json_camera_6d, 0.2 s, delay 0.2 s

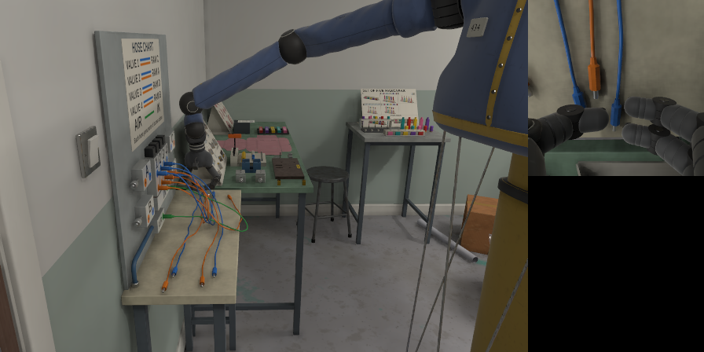R -250 53 1655, 4 88 47, -100 0 9, 14, tips 0 -19 159, 15 17 160, -15 17 160. Base. Camera 606, 1 -95 -32
{"arm": {"position": [-0.250, 0.053, 1.655], "rotation": [-0.085, 0.474, -0.876, -0.996, -0.005, 0.094], "gripper": 0.014, "thumb": [0.000, -0.019, 0.159], "index": [0.015, 0.017, 0.160], "middle": [-0.015, 0.017, 0.160]}, "base": [0.000, 0.000, 0.000]}

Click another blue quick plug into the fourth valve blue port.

{"arm": {"position": [-0.251, 0.065, 1.662], "rotation": [-0.103, 0.475, -0.874, -0.994, -0.009, 0.113], "gripper": 0.014, "thumb": [0.000, -0.019, 0.159], "index": [0.015, 0.018, 0.160], "middle": [-0.015, 0.017, 0.160]}, "base": [0.000, 0.000, 0.000]}
